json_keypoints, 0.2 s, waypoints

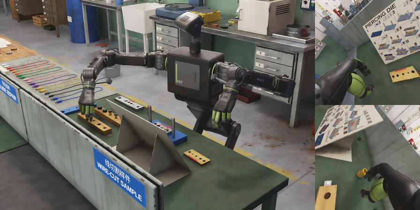R 594 -258 127, 13 -6 -99, 74 67 6, 32, tips 15 23 125, 23 70 126, 6 70 126, -10 40 66, -21 39 60. L 433 397 210, 0 0 -100, -100 -1 0, 33, tips 15 -23 124, 23 -70 126, 6 -70 125, -10 -40 66, -21 -39 59. Base. Camera 1714 1079 939, -71 -57 -41, -61 79 -3
{"right": {"points": [578.8, -250.6, 245.9, 574.9, -274.9, 125.7, 613.2, -240.2, 128.6], "thumb": [14.8, 23.3, 124.6], "index": [23.3, 70.2, 125.9], "middle": [6.1, 69.9, 125.5], "ring": [-9.7, 40.0, 65.9], "little": [-21.4, 38.7, 59.6]}, "left": {"points": [432.9, 397.1, 330.3, 406.4, 396.8, 210.4, 459.1, 397.1, 210.3], "thumb": [14.7, -22.7, 124.0], "index": [23.4, -70.5, 125.6], "middle": [5.9, -70.3, 125.2], "ring": [-9.8, -39.8, 66.1], "little": [-21.4, -38.7, 59.4]}, "base": [0.0, 0.0, 0.000]}

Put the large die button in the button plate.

{"right": {"points": [579.9, -250.8, 245.0, 575.7, -275.3, 124.8, 614.2, -240.4, 127.6], "thumb": [14.8, 23.2, 124.6], "middle": [5.9, 70.0, 125.8], "ring": [-9.7, 39.9, 66.1], "little": [-21.0, 38.7, 59.4]}, "left": {"points": [433.9, 396.3, 330.1, 407.4, 395.9, 210.1, 460.0, 396.2, 210.1], "thumb": [14.5, -22.8, 124.0], "index": [23.4, -70.1, 125.1], "middle": [5.9, -70.2, 124.8], "ring": [-9.9, -39.8, 66.2], "little": [-21.0, -38.9, 58.8]}, "base": [22.9, -4.7, 0.074]}
